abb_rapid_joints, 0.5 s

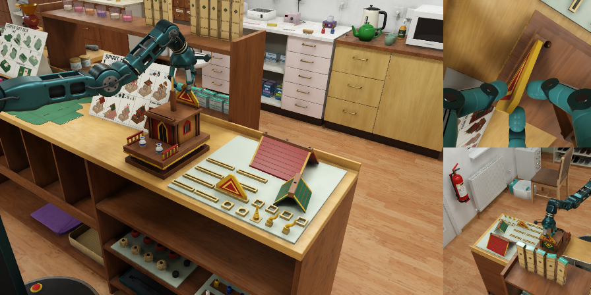R joints -39 79 46 12 -83 167, 574 435 1103, 3 6 -100, -56 -82 -6, 25, tips 0 -21 153, 18 10 152, -18 10 152. Torso joints 601. Base. Camera 736 -930 1627, -1 87 -50, 100 2 2
MoveAbsJ [-39.2,79.3,46.0,11.6,-82.9,166.7], vmax, fine, tool0;
g_MoveTo 24.6;
Set_thumb [0.0,-20.6,152.7];
Set_index [17.7,10.2,152.2];
Set_middle [-17.9,10.4,152.2];
Set_torso [601.5];
Set_base [0.0,0.0,0.0];

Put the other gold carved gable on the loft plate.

MoveAbsJ [-39.1,88.4,36.8,11.7,-82.9,166.7], vmax, fine, tool0;
g_MoveTo 24.3;
Set_thumb [0.0,-21.0,152.2];
Set_index [17.7,10.1,152.1];
Set_middle [-17.7,10.1,152.1];
